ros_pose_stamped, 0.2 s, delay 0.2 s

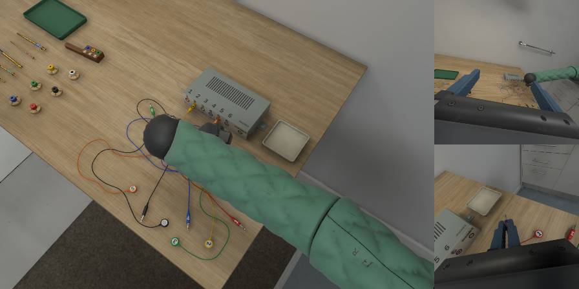R 809 -427 46, 9 -77 -64, -99 -12 0, 7. L 717 144 344, 67 -74 -8, -74 -67 5, 110. Camera 482 -369 734, 47 0 -88, 4 -100 1
right_pose: {position: {x: 0.8094, y: -0.4275, z: 0.0458}, orientation: {x: 0.677, y: -0.600, z: 0.318, w: 0.283}}
right_gripper: {position: 0.0067}
left_pose: {position: {x: 0.7173, y: 0.1444, z: 0.3440}, orientation: {x: 0.679, y: -0.283, z: 0.612, w: 0.290}}
left_gripper: {position: 0.1100}

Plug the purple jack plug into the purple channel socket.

right_pose: {position: {x: 0.8302, y: -0.3989, z: 0.0574}, orientation: {x: 0.762, y: -0.487, z: 0.360, w: 0.231}}
right_gripper: {position: 0.0000}
left_pose: {position: {x: 0.7179, y: 0.1448, z: 0.3435}, orientation: {x: 0.679, y: -0.283, z: 0.612, w: 0.290}}
